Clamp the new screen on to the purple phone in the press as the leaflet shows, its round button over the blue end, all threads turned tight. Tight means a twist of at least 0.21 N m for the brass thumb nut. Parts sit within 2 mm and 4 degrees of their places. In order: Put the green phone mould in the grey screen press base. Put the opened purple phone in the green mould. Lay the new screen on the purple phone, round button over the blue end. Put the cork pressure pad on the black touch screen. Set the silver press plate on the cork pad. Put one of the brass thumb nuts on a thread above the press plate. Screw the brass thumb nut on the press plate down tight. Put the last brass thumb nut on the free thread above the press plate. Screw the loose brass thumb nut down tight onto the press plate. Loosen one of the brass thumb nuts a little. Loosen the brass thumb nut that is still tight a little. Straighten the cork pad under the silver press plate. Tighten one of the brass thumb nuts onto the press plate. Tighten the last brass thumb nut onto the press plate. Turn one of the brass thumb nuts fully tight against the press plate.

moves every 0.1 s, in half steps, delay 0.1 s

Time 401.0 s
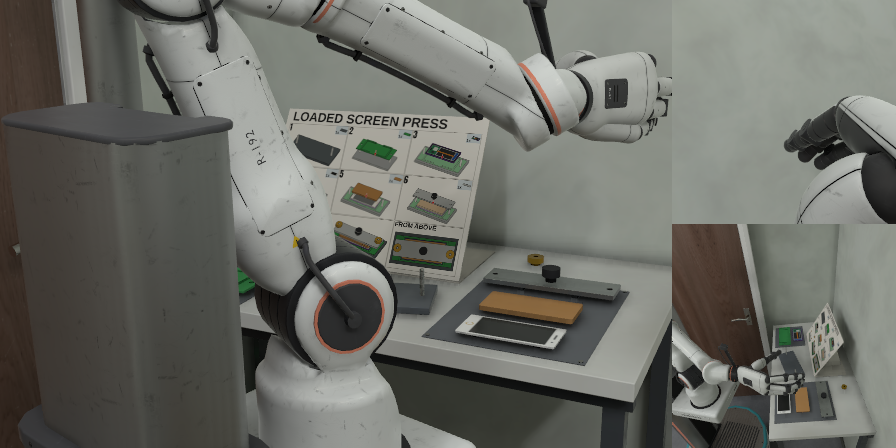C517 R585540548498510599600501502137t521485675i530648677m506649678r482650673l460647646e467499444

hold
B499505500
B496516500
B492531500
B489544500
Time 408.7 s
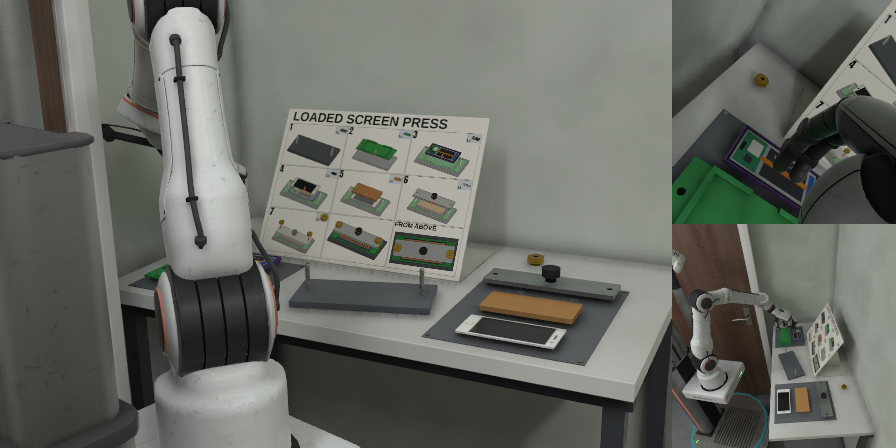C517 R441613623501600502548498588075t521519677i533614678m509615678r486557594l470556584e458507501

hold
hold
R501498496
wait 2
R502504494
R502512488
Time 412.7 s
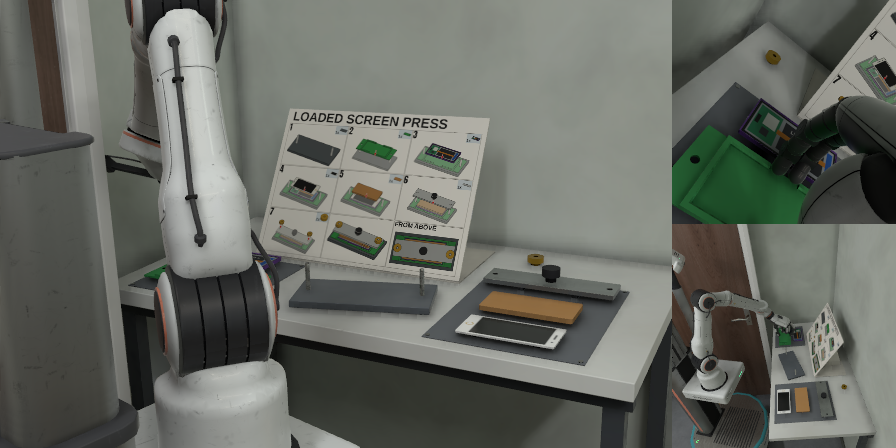C517 R441626619501600501548498588065t521525677i534609678m509613678r486557590l470556581e457508503

Rr500501496
Rr500501496l500501497
Rr500501496l500501497
R503490497
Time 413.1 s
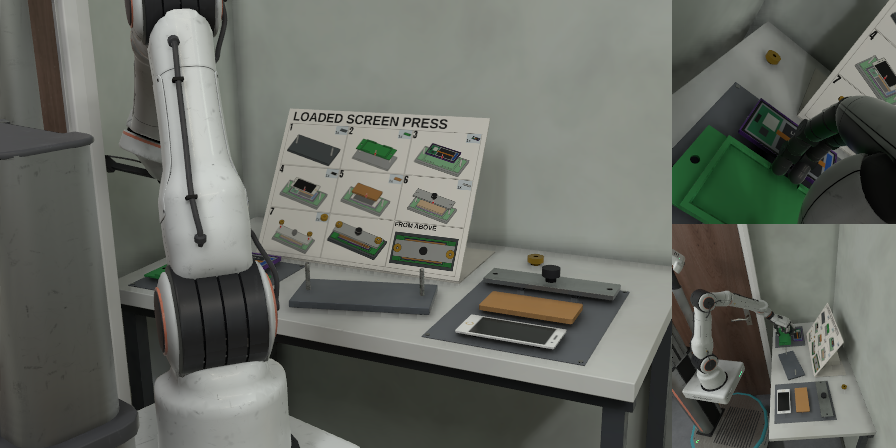C517 R441626619501600501548498588065t521526677i534609678m509613678r486557584l470558576e457508503

R504470495r500501497l500501497
R517446493
R537428485500498500500i500493499r500502498l500501498
R561432474500494500500
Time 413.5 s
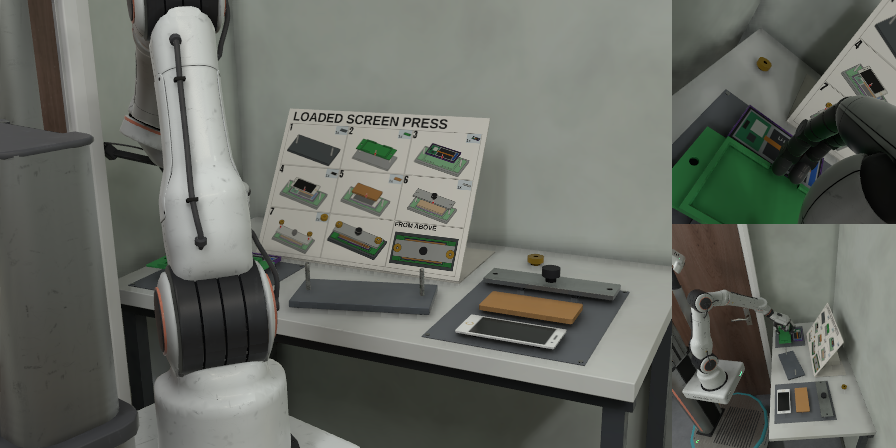C517 R444618618502600502548498588065t520526677i533609678m509613678r486558581l469559573e458507499

R583448467500490500500
R592472464500488500500r499502499
R598484461500488500500
R601492458500490500500
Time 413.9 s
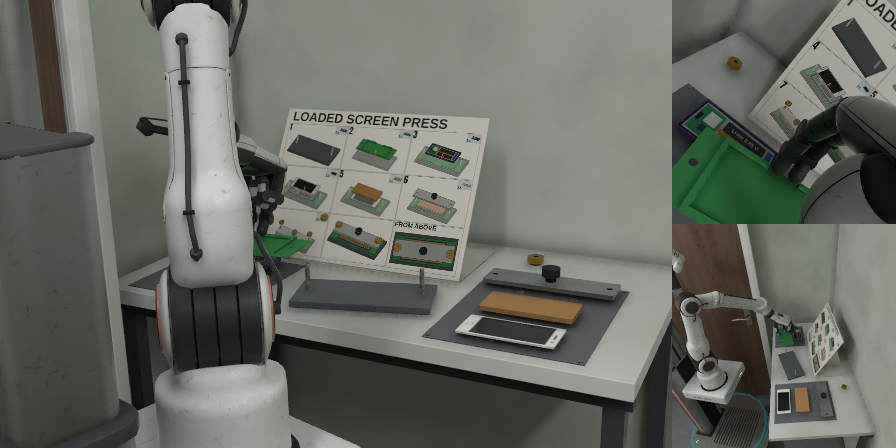C517 R462609610501600502541498591064t520525677i534609678m509613678r486560580l469559572e465503485

R601494458500490500500
R598496459499490497500
R593496462499488497500
R588498464501488498500
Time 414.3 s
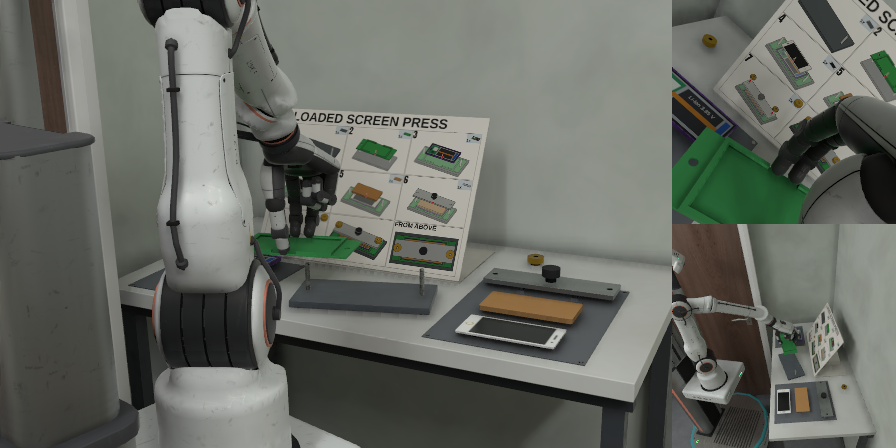C517 R485609600501600501531499595064t520525677i534609678m509613678r486561580l469559572e466503473

R588500464501490498500
R584500465499492497500
R576502469499494497500
R562506472499494497500
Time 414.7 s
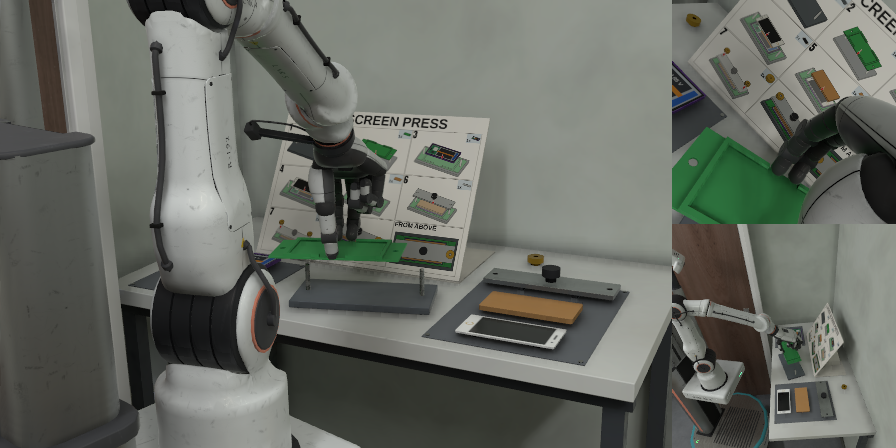C517 R501609594501600502525498597064t520526677i534609678m509613678r486561580l469559572e465503472

R547510478
R532510486
R515506492
R506500496
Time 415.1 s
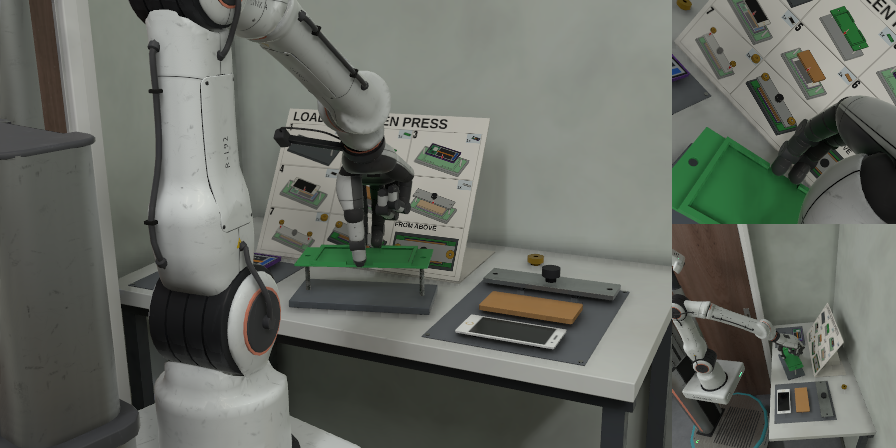C517 R510611591501600501523499597064t520526677i534609678m509613678r486561580l469559572e466503473

hold
hold
hold
hold
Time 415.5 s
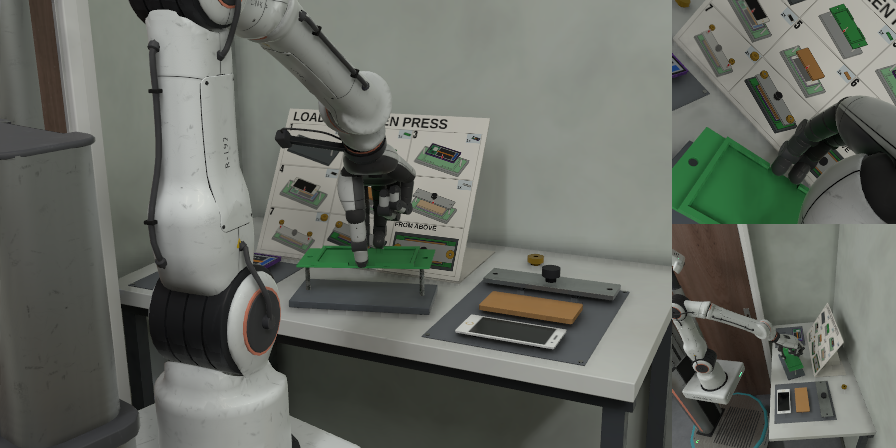C517 R511611590501600501523499597064t520526677i534609678m509613678r486561580l469559572e466503473

R498498499502498501500
hold
hold
hold
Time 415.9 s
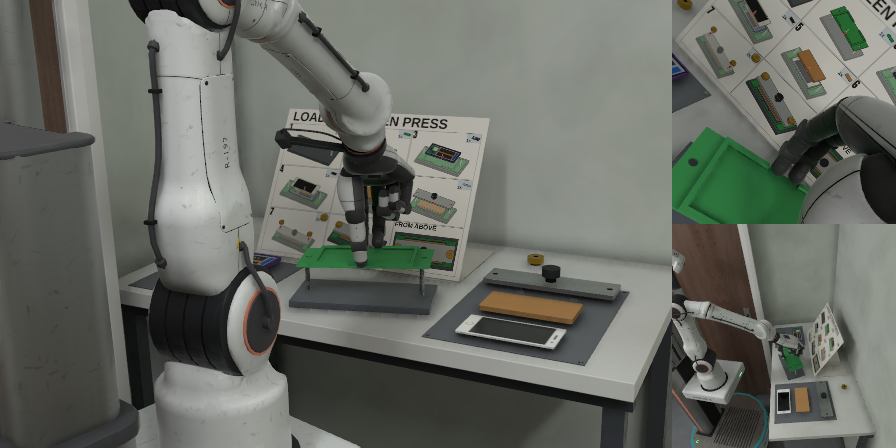C517 R510611590501600502522498597064t520526677i534609678m509613678r486561580l469559572e466503473

R499500497499502502500
R497504497499504504500
R495506496499504504500
R495508496
R499510497
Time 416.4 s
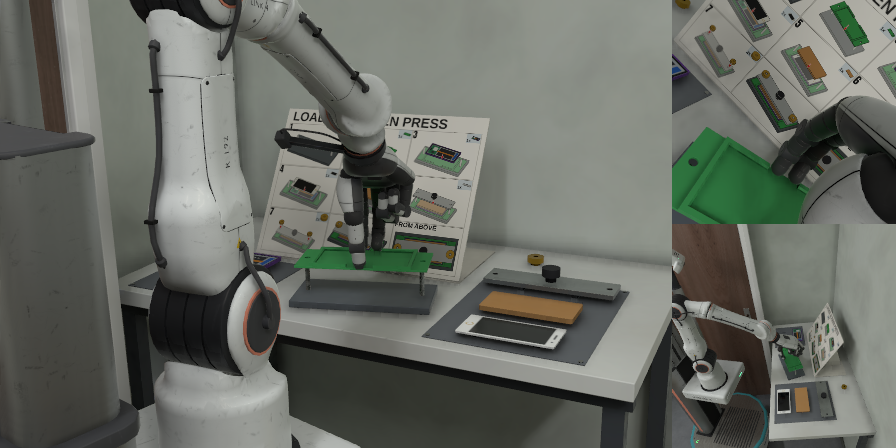C517 R509612590499600501525499597064t520526677i534609678m509613678r486561580l469559572e466503473

R501510498
R501510498
R501508498
R501508498
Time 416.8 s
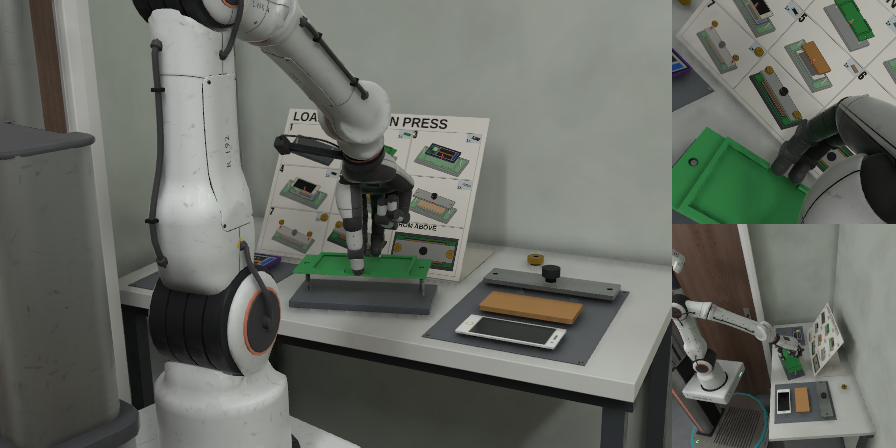C517 R509615590499600501525500597064t520526677i534609678m509613678r486561580l469559572e467503475

R501510498
R501510498500502500500
R501510498
R501510498
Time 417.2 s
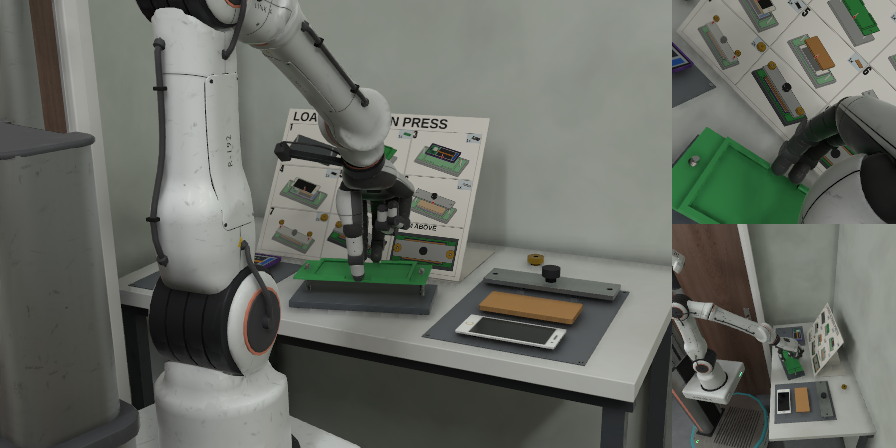C517 R509617590499600501526500597064t520525677i534609678m509613678r486561580l469559572e467503476

R501510498
R501508498
R501508498
R501510498
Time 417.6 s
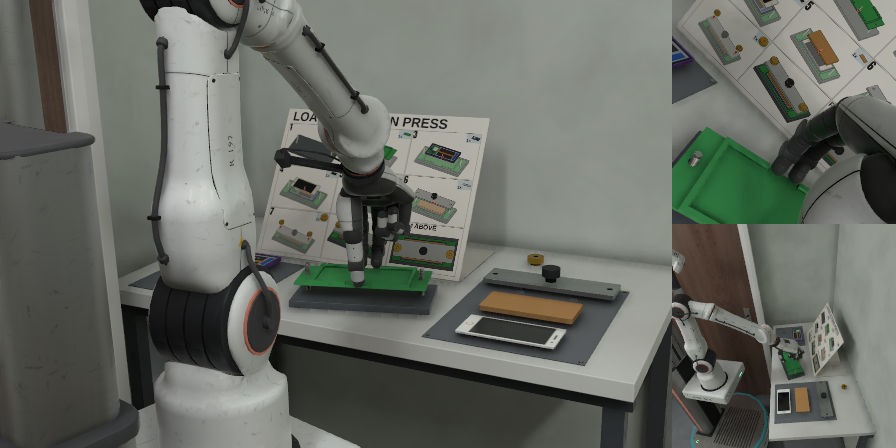C517 R509620590499600501526500597064t520526677i534609678m509613678r486561580l469559572e468503477

R501510498
R501510498
R501508498
R501508498
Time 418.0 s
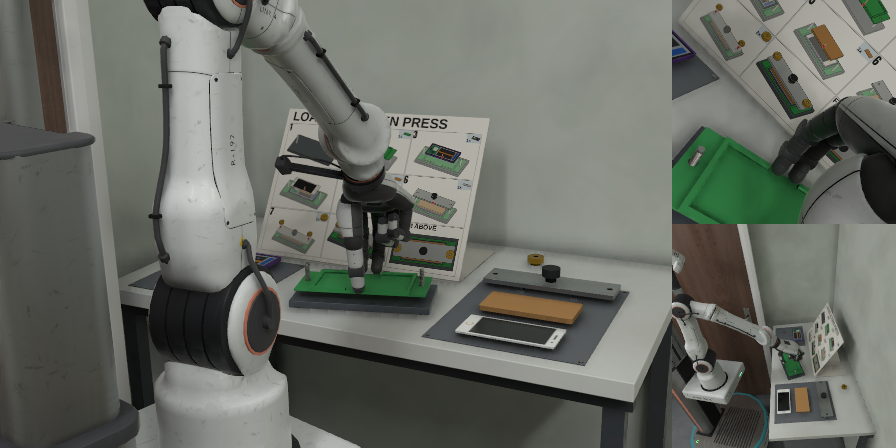C517 R509622590499600501526500597064t520526677i534609678m509613678r486561580l469559572e468503479

R501508498
R501508498
R499506497
R499504497
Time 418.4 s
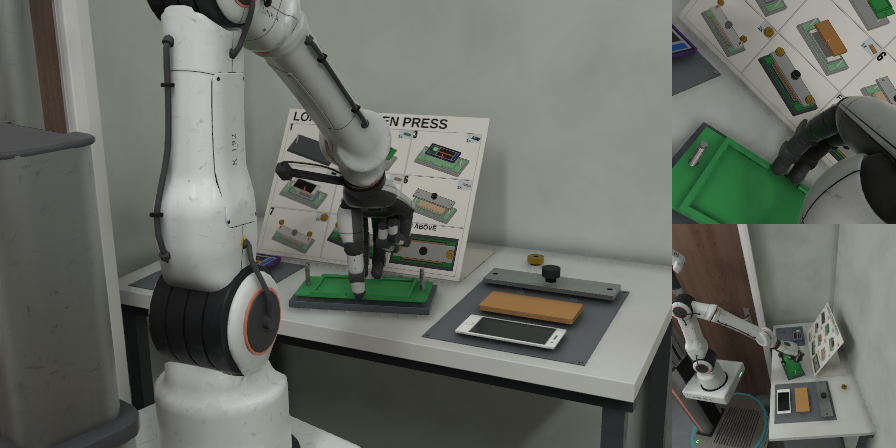C517 R509624590499600501526500597064t520525677i534609678m509613678r486561580l469559572e469503479

R501502498
R501502498
R501504498
R501498498
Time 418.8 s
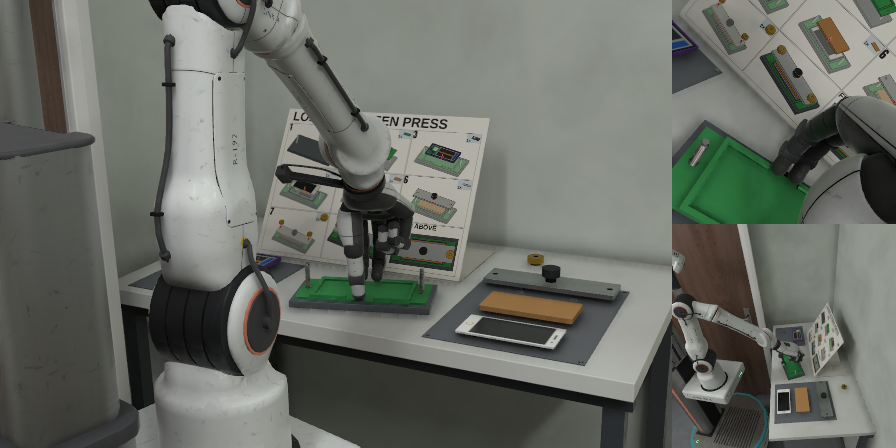C517 R509625590499600501526500597064t520525677i534609678m509613678r486561580l469559572e469503480

hold
hold
hold
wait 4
R498498499
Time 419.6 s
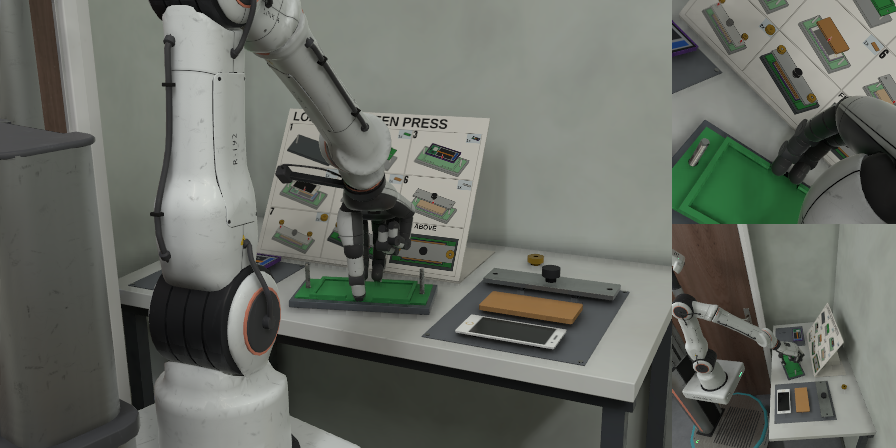C517 R509625590499600501526500597064t520525677i534609678m509613678r486561580l469559572e469503480

hold
hold
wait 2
R503498499
hold
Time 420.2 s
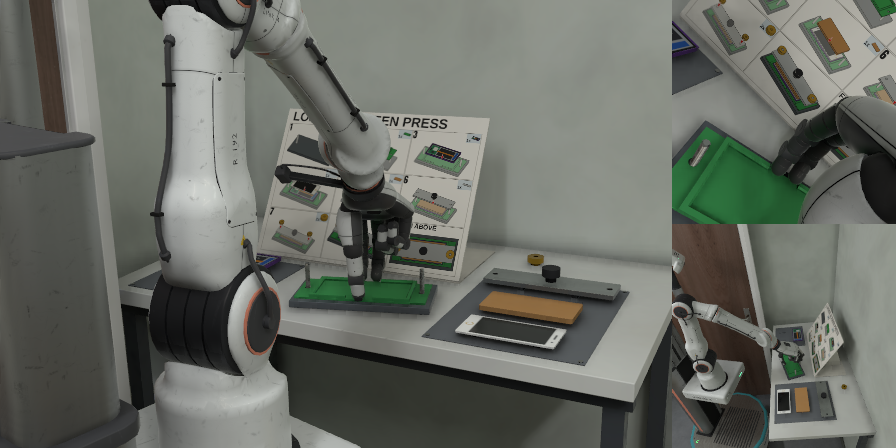C517 R509625590499600501526500597064t520525677i534609678m509613678r486561580l469559572e469503480

R501498498
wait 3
Rt502509499i499496500m499495499r500499502l501499502
Rt501500500i500502500m500499500r500496505l501498505
Rt501494500i500505500m500501500r500497512l502496508
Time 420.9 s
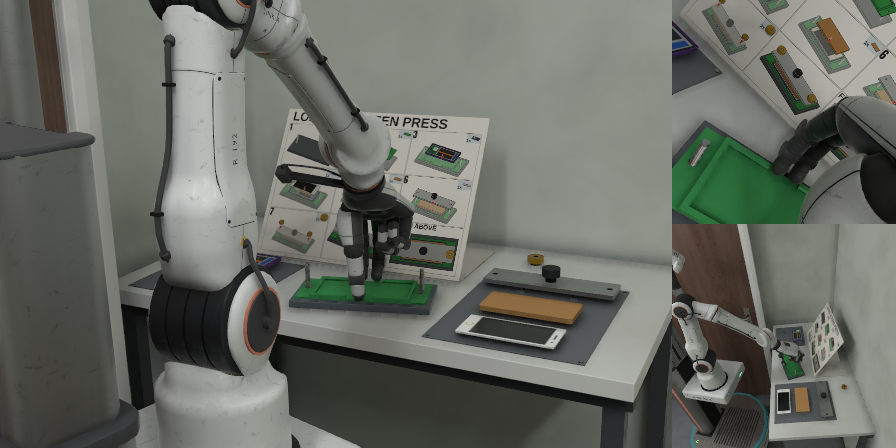C517 R509625590499600501526500597064t520525677i534609678m509613678r486560581l469559573e469503480

Rt501493500i500506500m500502500l501498509
Rt501493500i500504500l500499506
Rt500497500r500500503
Rl500500502
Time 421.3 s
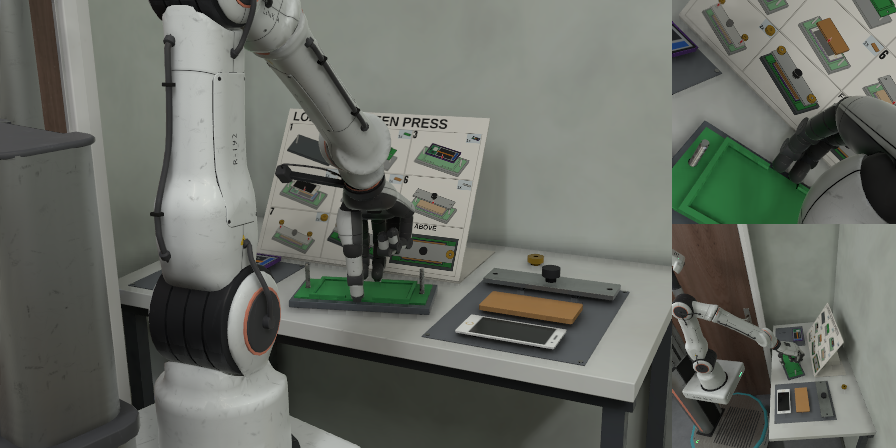C517 R509625590499600501526500597075t521518677i534614678m509615678r486557593l469556583e469503480

hold
hold
R501478498
R496454501t500503500i500497500m500497500
R484432511t500505500i500495500m500495500
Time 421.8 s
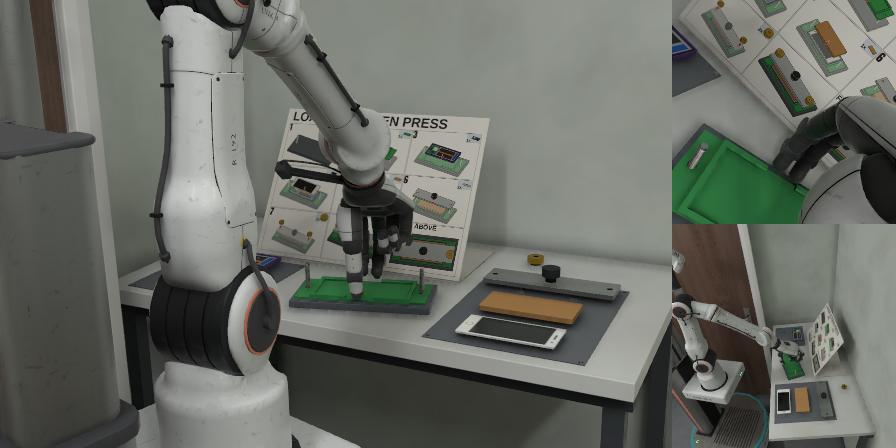C517 R509620590499600501526499597075t521519677i534614678m509614678r486557594l469556585e468503477

R468424525500502500500t500505500i500495500m500495500
R450432542500504500500t500505500i500495500m500495500
R435448556500508500500t500504500
R426470564500510500500l501500499
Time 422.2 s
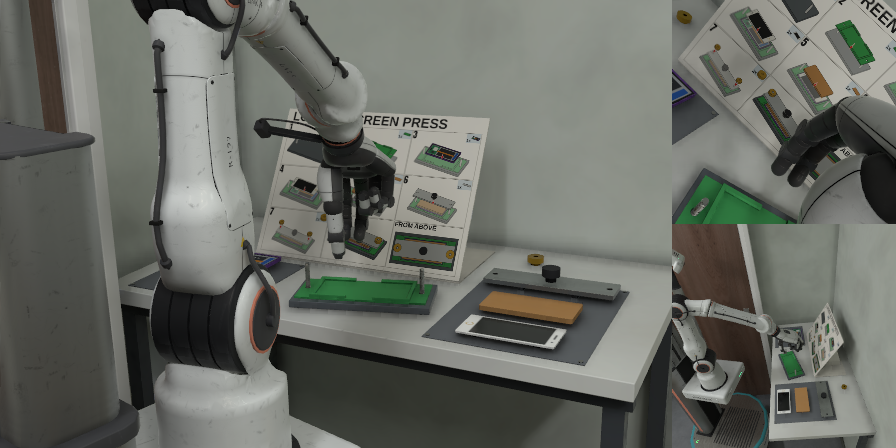C517 R501608597500600501528499596063t521524677i534608678m509608678r486557594l469556585e466503474

R420484568500510500500t500501500l501500500
R418494567502510501500t500502500i500498500m500498500
R418496567502510501500t500501500i500499500m500499500
R418498567502510501500m500501500
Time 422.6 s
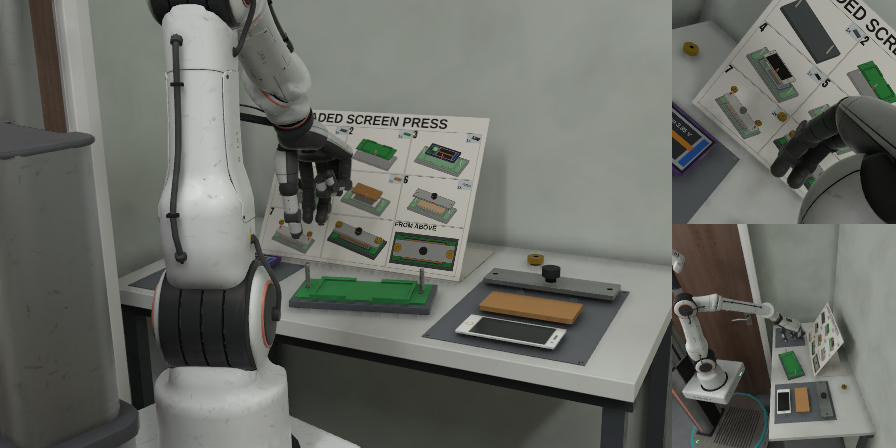C517 R484604612500600501536499593059t521526677i534606678m509606678r486557594l470556584e467503482

R420500568502510501500i500501500m500501500
R421506564502510501500
R421510564502510501500
R430522559502508501500
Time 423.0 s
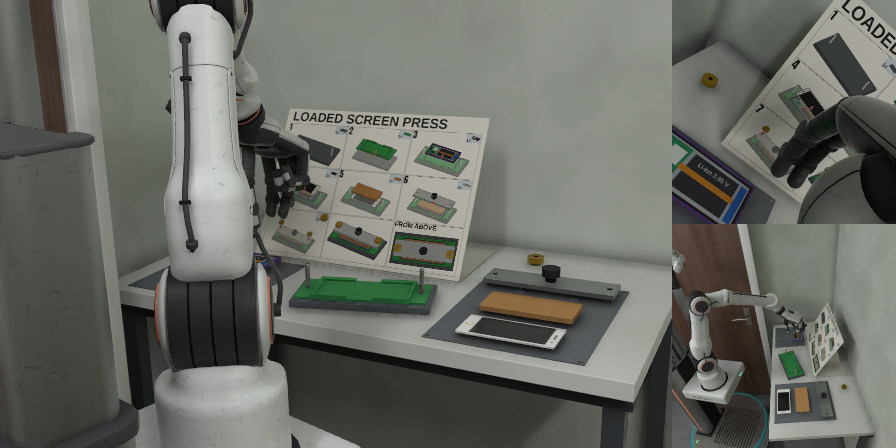C517 R466605628501600501544499590059t521527677i534607678m509607678r486557594l470556584e465506497

R438534553502506501500
R451546538502504501500
R468548525
R485542512
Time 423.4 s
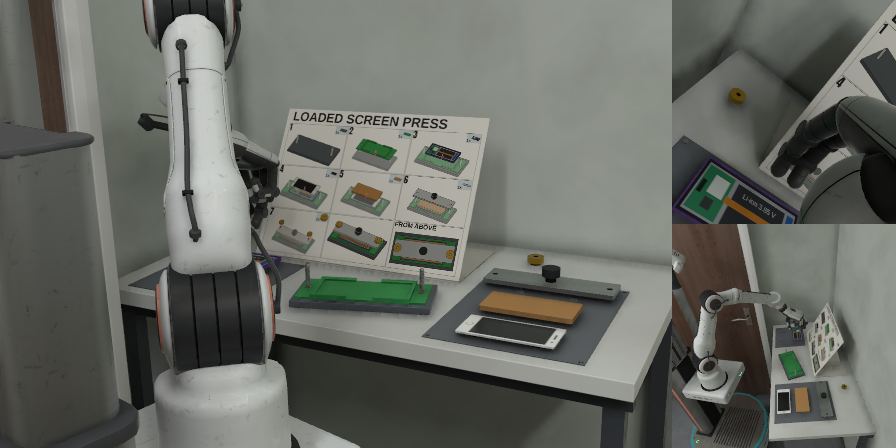C517 R453615639502600501548499588059t521527677i534607678m509607678r486557594l470556584e459512513

R495534503502500501500
R501518498
hold
hold
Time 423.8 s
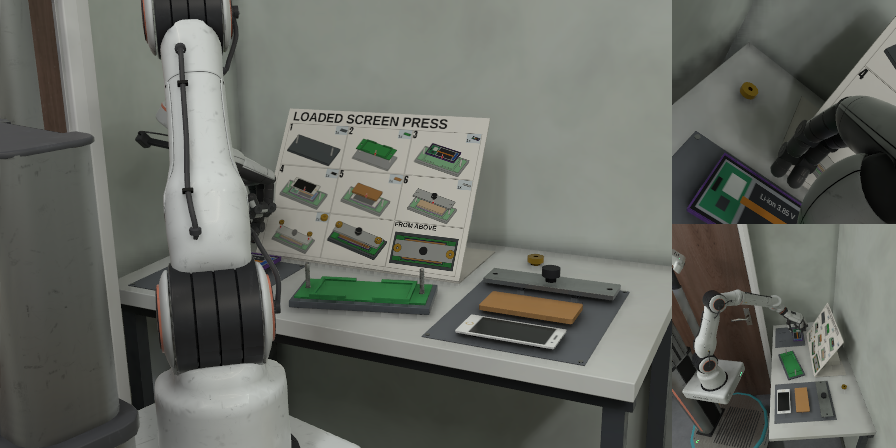C517 R452620640501600501548498588059t521527677i534607678m509607678r486557594l470556584e458513515

hold
R501498498
R501506498
R503518499
R503522499
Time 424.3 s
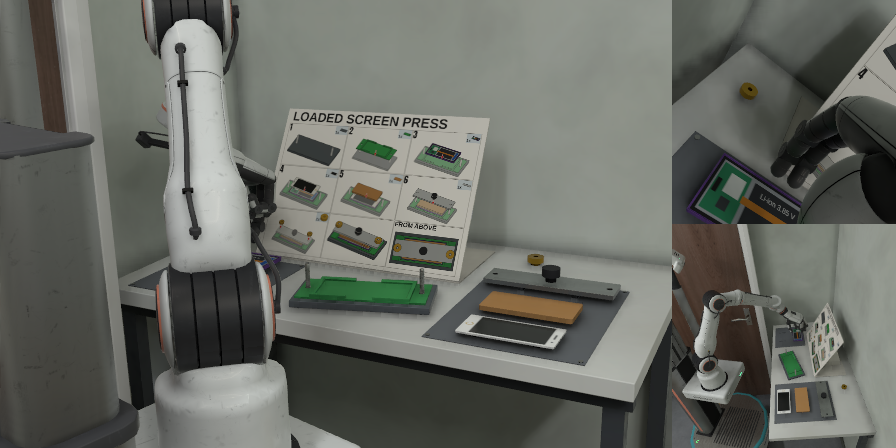C517 R452621640501600501548498588059t521527677i534607678m509607678r486557594l470556584e458514516

R503516499
R501510498
R501506498
R501504496
